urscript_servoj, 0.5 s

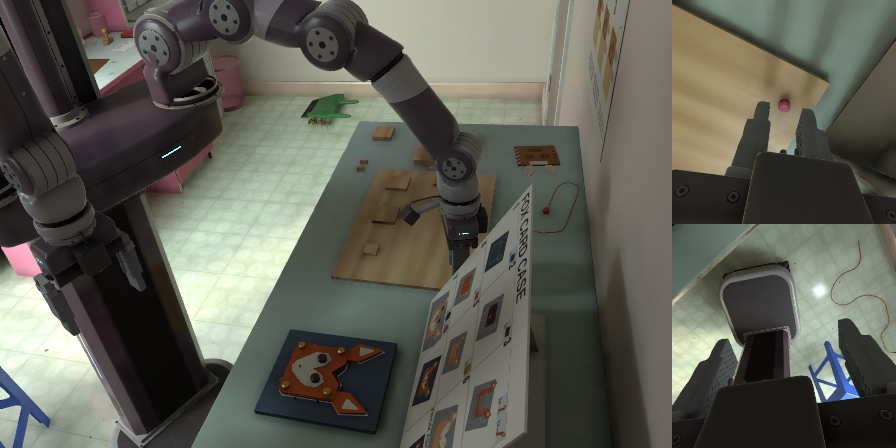R joints -5 7 32 131 0 10 5, 287 -169 222, 0 0 -100, 0 -100 0, 94. L joints 18 71 20 50 0 38 22, 542 343 44, 1 0 -100, 64 -76 0, 27. Torso joints 803. Base. Camera 962 -363 746, -58 57 -59, 75 65 -11
servoj([-0.0882, 0.1199, 0.5560, 2.2908, -0.0054, 0.1754, 0.0935]) # right
rq_move(0) # right
servoj([0.3087, 1.2368, 0.3569, 0.8793, -0.0018, 0.6593, 0.3924]) # left
rq_move(183) # left
set_torso([0.803])
set_base([0.000, 0.000, 0.0000])

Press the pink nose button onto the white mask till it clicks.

servoj([0.3096, 1.3133, 0.3372, 0.8238, -0.0016, 0.6578, 0.3915]) # left
